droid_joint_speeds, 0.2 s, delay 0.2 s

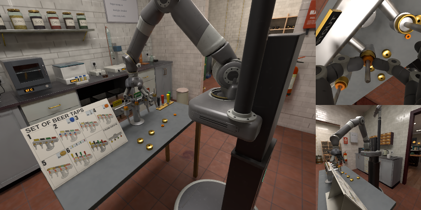R joints -36 34 -27 105 7 53 120, 574 139 1003, 0 0 -100, -71 -70 0, 14, tips 0 -21 158, 30 94 176, 0 17 160, -30 97 176. Torso joints 846. Base. Camera -190 668 1392, 66 -62 -42, -70 -71 -6

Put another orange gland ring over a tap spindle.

[0.00, 0.00, 0.00, 0.00, 0.00, 0.00, 0.00, 0.83, 0.000, -0.010, 0.000, 0.000, 0.000, 0.000, 0.000, 0.011, 0.000, 0.000, 0.000, 0.000, 0.000, 0.000, 0.000, 0.00]
